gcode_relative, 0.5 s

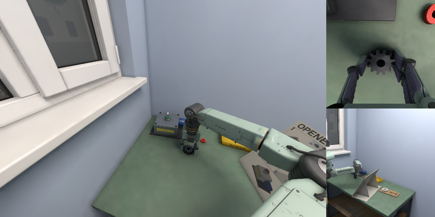R 688 19 19, 1 0 -100, 10 -100 0, 56. Base. Camera 242 27 535, 82 26 -51, 30 -95 0

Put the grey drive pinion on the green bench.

G91 G1 X0.3 Y-0.1 Z-0.9 A0.0 B0.0 C0.0 S70.3
